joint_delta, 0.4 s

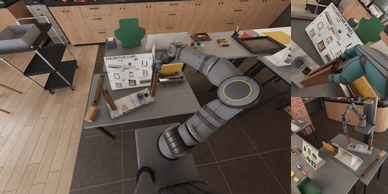R joints 76 39 87 102 -29 46 -6, 502 1 307, -12 9 -99, 92 39 -8, 34, tips 13 15 104, 17 62 105, 3 63 105. Torso joints 571. Base. Camera 9 148 770, 54 -8 -84, -15 -99 0

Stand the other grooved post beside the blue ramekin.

R304535391367494552602485t501522494i500485496m500492498 B500500500
